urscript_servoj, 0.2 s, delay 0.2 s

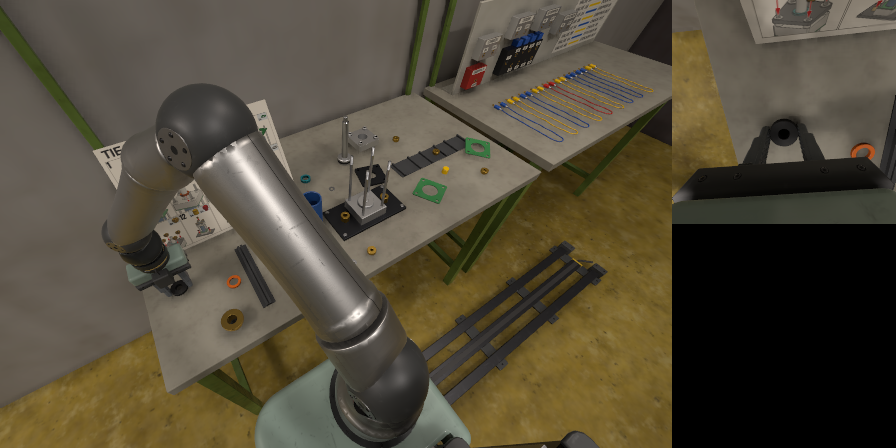R joints -15 40 22 104 -22 40 48, 484 265 18, 1 0 -100, 1 -100 0, 39. Torso joints 533. Base. Camera -3 110 678, 53 -33 -78, -53 -85 0
servoj([-0.2534, 0.6941, 0.3766, 1.8106, -0.3781, 0.7044, 0.8362])
rq_move(165)
set_torso([0.533])
set_base([0.000, 0.000, 0.0000])

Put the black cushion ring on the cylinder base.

servoj([-0.2346, 0.6348, 0.4007, 1.8025, -0.3449, 0.7685, 0.8097])
rq_move(255)
